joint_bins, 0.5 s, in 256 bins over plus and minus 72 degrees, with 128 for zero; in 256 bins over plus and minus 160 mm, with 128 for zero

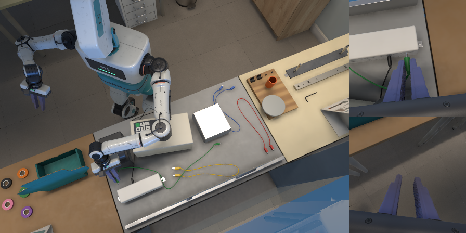R joints 38 68 -23 137 -115 104 40, 409 -332 210, 42 -11 -90, 13 -97 18, 24. L joints 91 29 -93 84 -113 91 -80, 595 218 157, 30 29 -91, 71 -71 0, 10. Torso joints 360. Base. Camera 594 563 1458, -31 -14 -94, -38 93 -1

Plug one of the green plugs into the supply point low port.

128 128 128 128 128 128 128 48 119 127 123 125 121 119 131 0 128 128 128 128
